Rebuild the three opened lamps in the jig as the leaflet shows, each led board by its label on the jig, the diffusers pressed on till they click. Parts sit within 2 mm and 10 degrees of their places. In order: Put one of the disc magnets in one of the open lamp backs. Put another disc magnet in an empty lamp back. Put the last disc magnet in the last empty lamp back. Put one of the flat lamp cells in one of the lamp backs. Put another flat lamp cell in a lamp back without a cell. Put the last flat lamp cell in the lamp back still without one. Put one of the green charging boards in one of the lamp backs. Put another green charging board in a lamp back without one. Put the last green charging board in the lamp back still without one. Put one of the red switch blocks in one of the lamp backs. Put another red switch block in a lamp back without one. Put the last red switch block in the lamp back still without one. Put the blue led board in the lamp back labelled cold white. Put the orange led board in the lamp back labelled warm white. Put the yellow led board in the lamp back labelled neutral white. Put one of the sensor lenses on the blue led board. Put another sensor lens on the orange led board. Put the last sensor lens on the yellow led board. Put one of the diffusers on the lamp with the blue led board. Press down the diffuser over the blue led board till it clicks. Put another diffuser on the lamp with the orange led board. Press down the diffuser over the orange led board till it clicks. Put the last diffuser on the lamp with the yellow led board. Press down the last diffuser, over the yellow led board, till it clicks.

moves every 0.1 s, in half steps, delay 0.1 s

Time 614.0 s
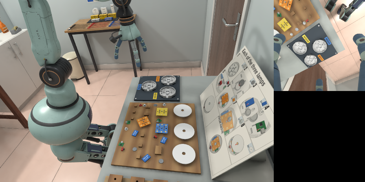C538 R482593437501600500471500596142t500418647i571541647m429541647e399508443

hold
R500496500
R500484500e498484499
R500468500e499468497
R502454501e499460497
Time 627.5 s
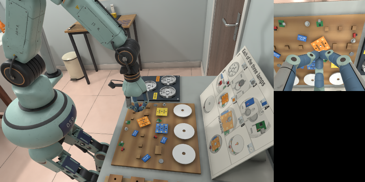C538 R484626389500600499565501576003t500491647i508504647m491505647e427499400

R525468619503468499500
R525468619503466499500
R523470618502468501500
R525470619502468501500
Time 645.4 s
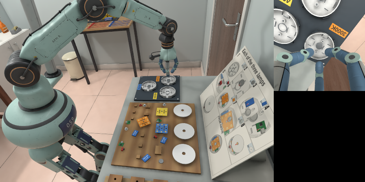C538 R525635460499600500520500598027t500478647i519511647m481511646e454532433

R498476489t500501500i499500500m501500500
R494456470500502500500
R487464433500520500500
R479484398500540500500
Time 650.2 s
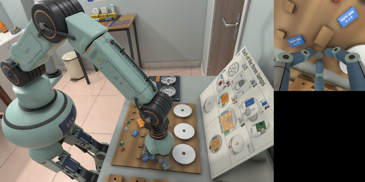C538 R501647338500600500598500481026t500479646i518511646m482511646e446527372

Rt500505500i496498500m503497500
hold
Rt500505500m504497500
Rt500505500i496498500m504498500
Rt500505500i496498500m504498500
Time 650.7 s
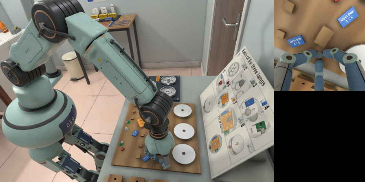C538 R501647338500600500598500481017t500485647i515509646m485509647e446527372

Rt500505500i496498500m505498500
Rt500505500i496498500m505497500
Rt500505500i496497500m505497500
Rt500505500i496497500m506497499
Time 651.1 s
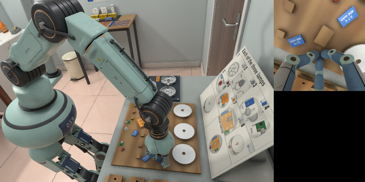C538 R501647338500600500598500481008t500491647i511506647m488507647e446527372

Rt500504500i496497500m504498499
Ri495497500m501500499
Rt500502499i497498498m504498498
Rt500505497i493496496m508495496
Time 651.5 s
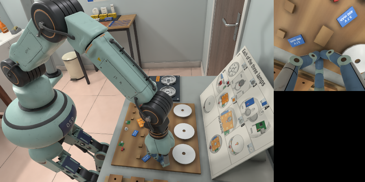C538 R501646338500600500598500481003t500494647i509505648m489506647e446527372

Rt500507496i491494494m511494494
R498504499
hold
hold
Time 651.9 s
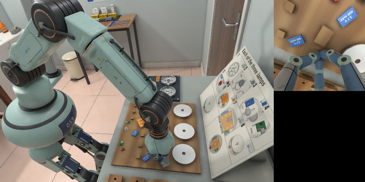C538 R501647338500600500598500481003t500494647i509505647m490506647e446527372

R500500500
R500498500t500510494i487493491m515492491
R500494500t500511493i485492490m516491490
R500492500t500512493
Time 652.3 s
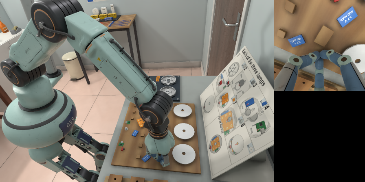C538 R501646338500600500598500481003t500494647i509505647m490506647e446527372

R500492500
R500492500
hold
hold
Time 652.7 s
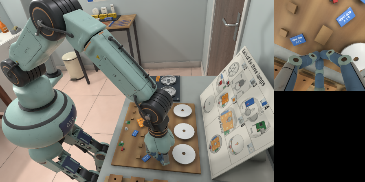C538 R501645338500600500598500481003t500494647i509505647m490506647e445526373

hold
R501474503
R502448511500498500500
R509448544500492500500
R516462581500486500500
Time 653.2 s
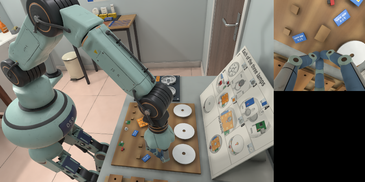C538 R501639339500600500598500482002t500494647i509505647m490506647e443522374

R520478604500482500500
R521490613499480502500
R523496614501480503500
R522496616502482501500
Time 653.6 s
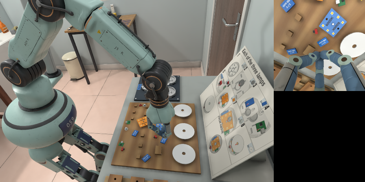C538 R505633360500600499600500494002t500494646i508505647m490506647e443516385

R522496616502482501500
R522498616500480500500
R522500616501480498500
R520498615503482499500
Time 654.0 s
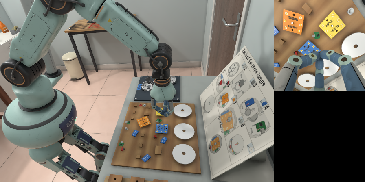C538 R510633386500600499600501509002t500494646i509505647m490506647e445515397

R522498616502482501500
R522498616502482501500
R523500614502480501500
R522504611500482500500
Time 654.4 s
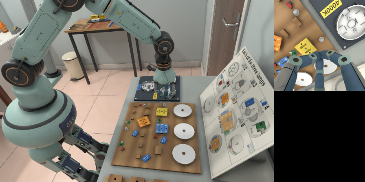C538 R515632411500600500597501523002t500494646i509505647m490506647e447517409

R518518593501488498500
R513534571
R507542537
R503540510
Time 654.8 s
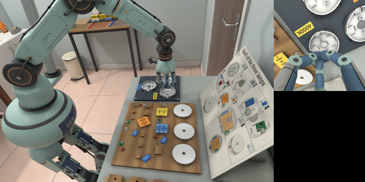C538 R519636432500600499595501532003t500494647i509505647m490506647e451523419

R500526500
hold
hold
hold
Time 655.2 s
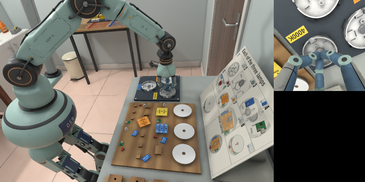C538 R519642434500600500595500532003t500494647i509505647m490506647e453526420

hold
R500504500
R502508501
R502508501
R500508500
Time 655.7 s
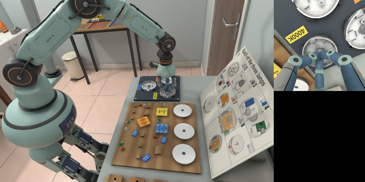C538 R519643434500600500595500532003t500494647i509505647m490506647e453526420

R500508500
R500506500
hold
hold
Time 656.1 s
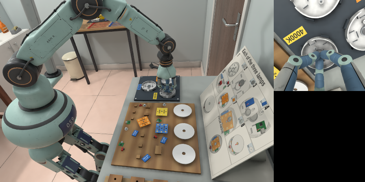C538 R519644434500600500595500532003t500494647i509505647m490506647e454527420

R500500500
R500502500
R500506500
R500506500
R500504500
R500504500
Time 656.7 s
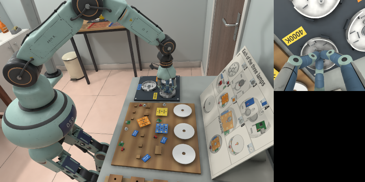C538 R519645434500600500595500532003t500494647i509505647m490506647e454528420

R500504500
hold
R500500500
hold
hold
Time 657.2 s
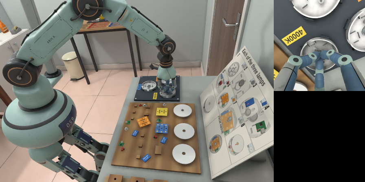C538 R519645434500600500595500532003t500494647i509505647m490506647e454528420

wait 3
Rt500510494i487492491m514491491
Rt500502497i493496495m508495495
Rt500494499i501500498m500500498
Rt500492500i504502499m497502499
Rt500492501i504503500
